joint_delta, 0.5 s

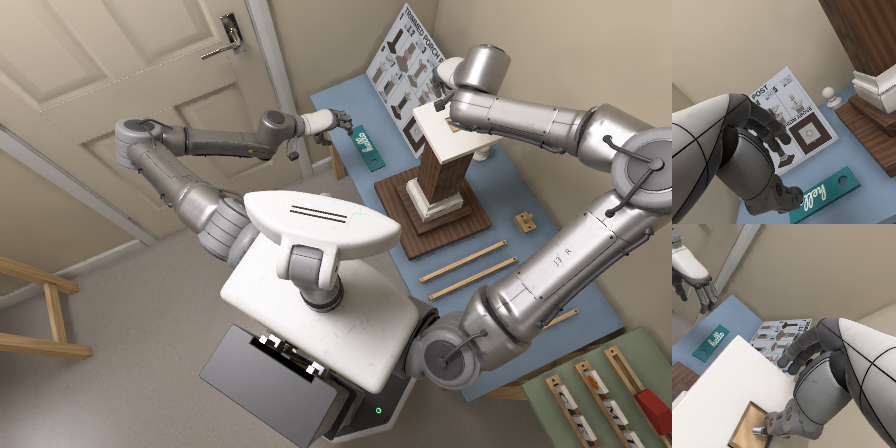R joints 127 48 -111 118 88 -37 44, 596 11 1147, 9 -17 -98, 61 79 -8, 56, tips 13 15 134, 25 87 135, 7 87 135, -11 88 131. L joints 19 80 -57 117 -17 -9 83, 542 301 860, 31 -21 -93, -76 53 -37, 54, tips 13 -16 134, 25 -86 135, 6 -86 135, -11 -86 131. Torso joints 719. Base. Camera -39 -141 1997, 27 25 -93, 51 -85 -8

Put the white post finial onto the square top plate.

R517509525482565474450501t500499500i500501501m500500500r500500500 Lt500500500i500500500m500501500r500500500 B500500500
